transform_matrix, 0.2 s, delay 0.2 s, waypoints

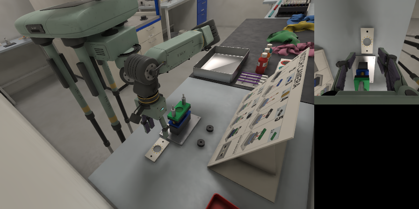R 482 -238 101, 0 1 -100, -99 14 0, 60. Base. Camera 722 -529 532, -46 62 -64, 86 48 -16
matrix: -0.140 -0.990 -0.002 0.482 -0.990 0.140 0.007 -0.238 -0.006 0.003 -1.000 0.101; gripper: 0.060
base: 0.000 0.000 0.000

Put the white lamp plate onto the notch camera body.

matrix: -0.147 -0.989 -0.005 0.478 -0.989 0.147 -0.003 -0.258 0.004 0.004 -1.000 0.060
